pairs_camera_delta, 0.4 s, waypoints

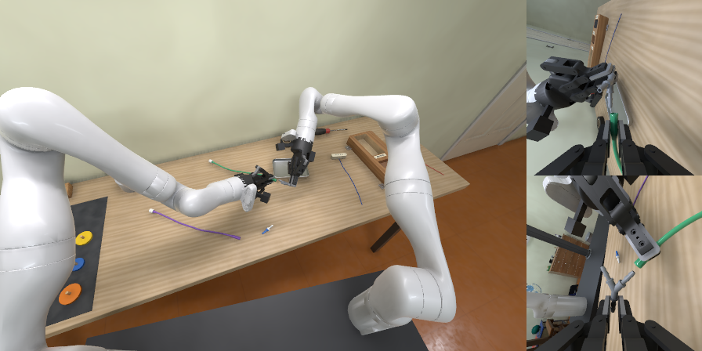R 109 15 778, -25 96 -11, -31 3 95, 10. L 17 15 781, 68 -17 71, -22 88 43, 10. Camera 702, 0 -65 -76

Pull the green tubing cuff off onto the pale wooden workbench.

R: position x=+12 y=-19 z=+16 rotation rx=+8.9 ry=+2.9 rz=-3.0 grip=-10 | L: position x=+3 y=+5 z=+9 rotation rx=-10.7 ry=-6.5 rz=+4.8 grip=-10
